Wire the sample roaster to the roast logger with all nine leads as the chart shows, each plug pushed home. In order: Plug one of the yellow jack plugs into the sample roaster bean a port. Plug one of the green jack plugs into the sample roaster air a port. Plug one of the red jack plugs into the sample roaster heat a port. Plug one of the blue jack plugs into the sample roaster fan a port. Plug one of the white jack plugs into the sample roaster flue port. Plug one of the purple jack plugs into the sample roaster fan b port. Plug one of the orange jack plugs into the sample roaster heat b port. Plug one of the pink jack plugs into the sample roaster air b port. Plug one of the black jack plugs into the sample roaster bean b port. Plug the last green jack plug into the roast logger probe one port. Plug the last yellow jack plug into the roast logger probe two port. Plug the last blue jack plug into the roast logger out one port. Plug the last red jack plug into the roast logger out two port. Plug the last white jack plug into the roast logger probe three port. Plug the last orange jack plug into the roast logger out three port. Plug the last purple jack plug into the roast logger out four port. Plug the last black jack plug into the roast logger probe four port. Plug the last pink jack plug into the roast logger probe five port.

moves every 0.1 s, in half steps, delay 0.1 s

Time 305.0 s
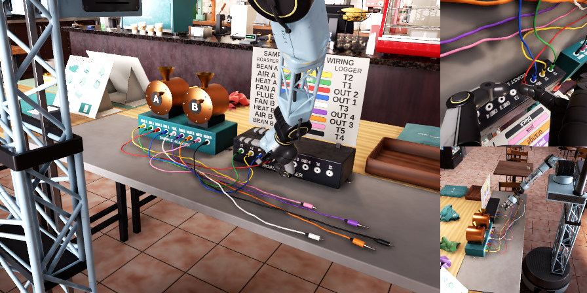C521 R548629547495575566437446556017t500479658i530625657m500519660r470623659e529493425

R509492419486546492500i500502498e543380572
R510492425486548492500i500503497e544392594
R513494424484548492500i500503497
R513498424481550493500i500505496e530430595
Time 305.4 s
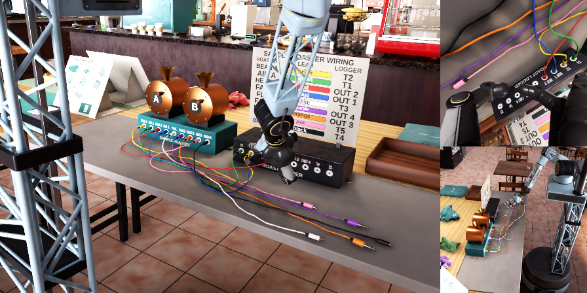C521 R551627527522580555459456580017t500479658i530621660m500519660r470623659e536470434

R514496427479552497500i500503497e521450585
R512500426478552498500e518460576
R512500426479550499500i500505496e514468574
R513500424481550500500i500505496e511476567
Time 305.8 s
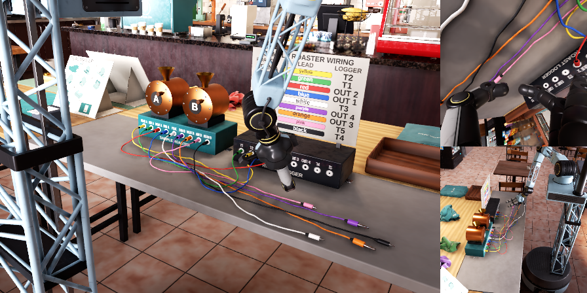C521 R554626511540586534489468594017t500479658i530620661m500519660r470623659e540459448

R513504424480552502500e509480559
R515504420481552505500
R515506416480552507500
R517506413481548508500
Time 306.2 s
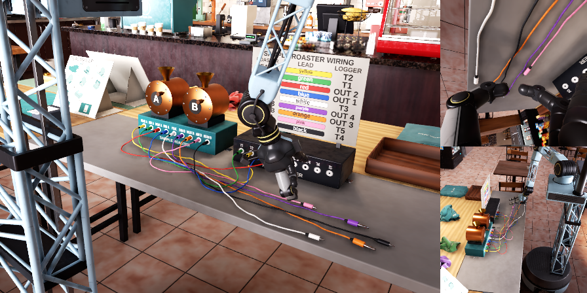C521 R557627494545589508523479595017t500479658i530625657m500519660r470623659e542455458

R517508413485544510500e502486532
R516508423489536507500e501494514
R513508440491524507500
R506504466495512504500
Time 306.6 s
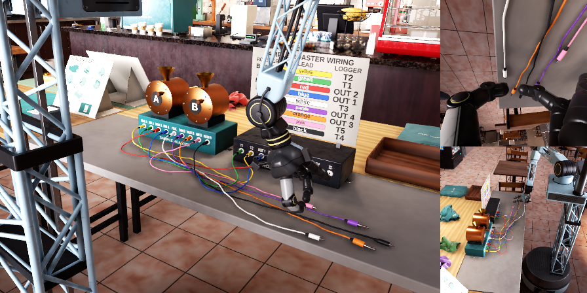C521 R560628476540591488550489586017t500479658i530625657m500519660r470623659e542452462

hold
hold
R499502502
hold
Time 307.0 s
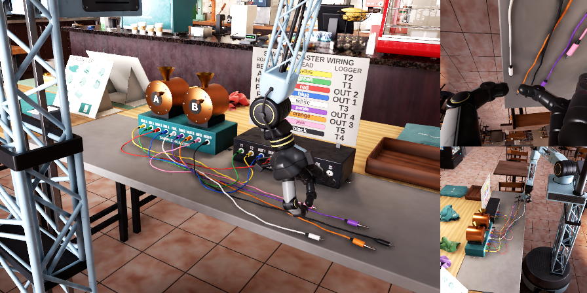C521 R561628473539591485553491585017t500479658i530625657m500519660r470623659e542451463

hold
hold
R504514498
R508532495
R511552493500498500500e504552493
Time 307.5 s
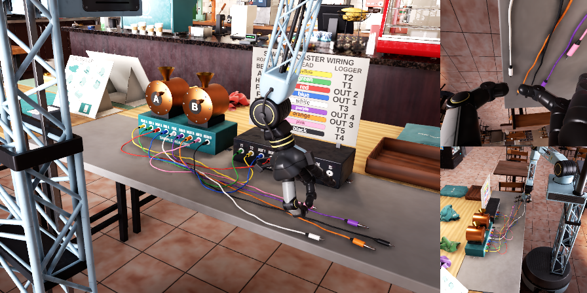C521 R561629473539591485553491585017t500479658i530625657m500519660r470623659e542452463

R515562490500496500500e503560490
R512562491
R511552493
R508536495e501538494
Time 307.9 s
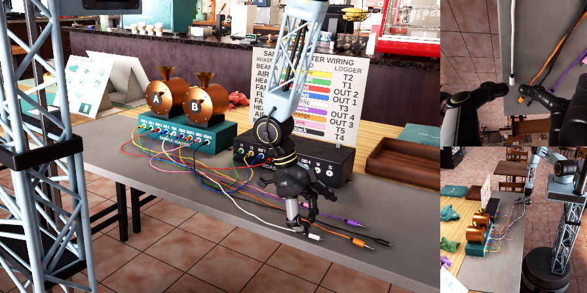C521 R564641471539591486551492585017t500479658i530625657m500519660r470623659e543463463

R506522494
R502510497
hold
hold
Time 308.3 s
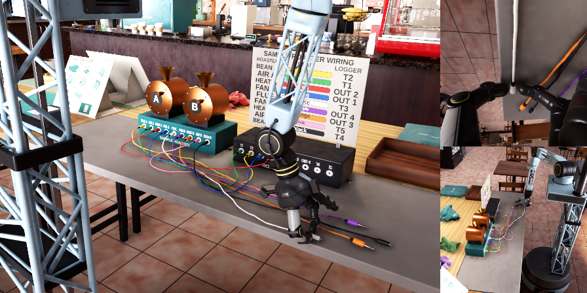C521 R565646470539591486551492586017t500479658i530625657m500519660r470623659e543469462

Rt500502500m500498500r500502498
Rt500505500m500495500
Rm500495500
Rt500504500m500495500
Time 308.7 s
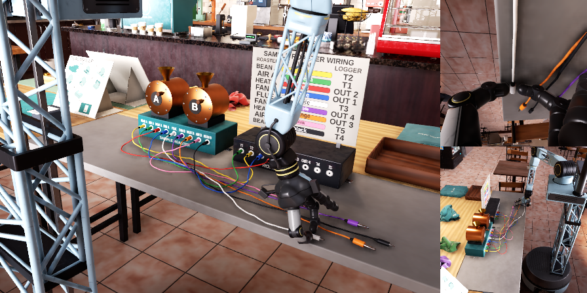C521 R565646470539591486551491586012t500481658i530625657m500516660r470622659e543469462

Rt500504500m500495500
Rm500495500
Rt500504500m500495500
Rt500501499i500499501m500496498r500502498
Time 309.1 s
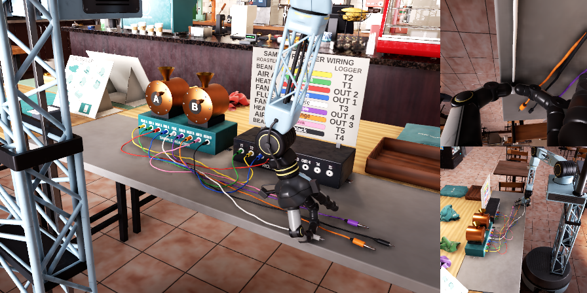C521 R565646470539591486551491586005t500484658i530625657m500512661r470622659e543469462

Rt500505496i500496504m500490493r500499501
Rt500508493i500493506m500484489r500495504
Rt500510493i500491507m500484489r500492506
Rt500511493i500490508m500483489r500491507
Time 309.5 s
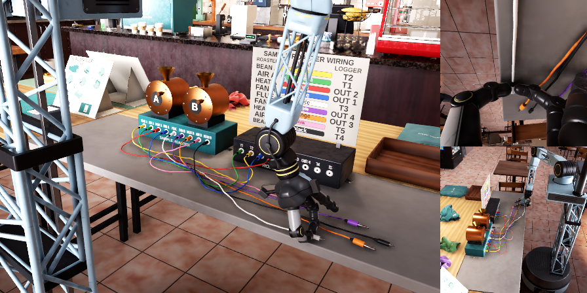C521 R565646470539591486551492586004t500484658i530619662m500511660r470618662e543469462

Ri500493505r500492506
Rr500492505
Ri500495504r500495503
Ri500494504r500496502
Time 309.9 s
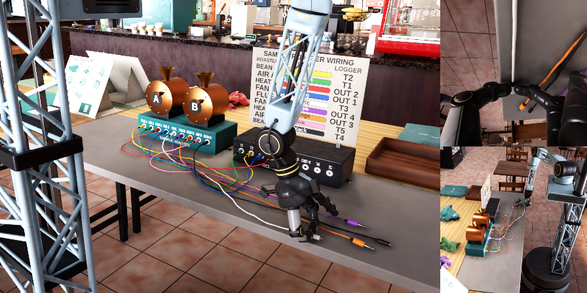C521 R565646471539591486551491585004t500484658i530614666m500511660r470608670e543469461

Rr500494503
hold
R499496497t500514491i500497502m500478486r500494503
R499482497t500515491m500477485r500494503
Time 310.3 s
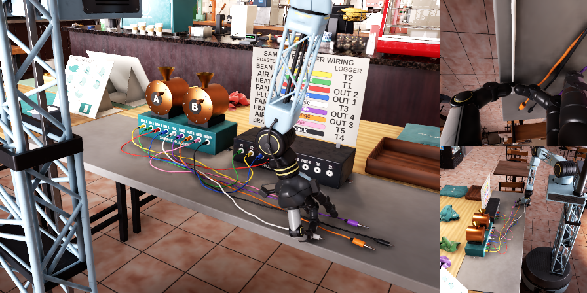C521 R565646471539591487551490585004t500484658i530611668m500511660r470602673e543468461

R500460500r500495503
R502436501m500477484r500495502e499436509
R497430521500492500500e497432501
R486440555504478498500
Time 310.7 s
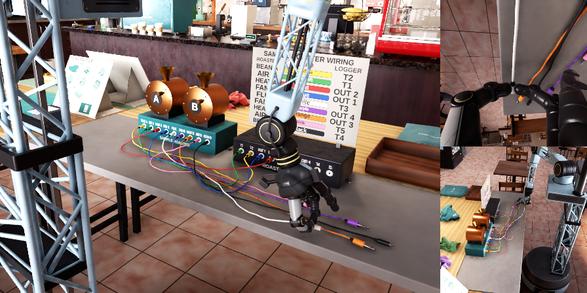C521 R565637471539591486551491586004t500484659i530605672m500511661r470595676e543461462

R477456589509464496500
R474460601513454494500
R476464600516448496500e492484463
R477468593518446497500e490488443
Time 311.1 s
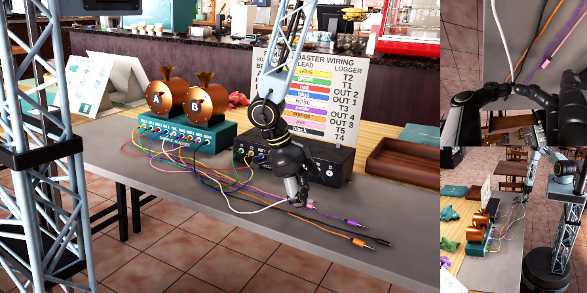C521 R561627488543590503527484595004t500484659i530605672m500511661r470594676e542453461

R481474586520444498500e489498437
R482480585521444501500e488502435
R480486584521444503500
R481490582520444505500
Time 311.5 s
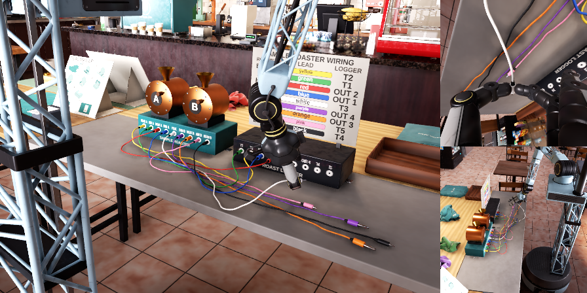C521 R557623507537588529490472596004t500484659i530605672m500511661r470595676e540451453

R484496581520444505500
R485502584519444507500
R485510584518446509500
R485518584516446512500
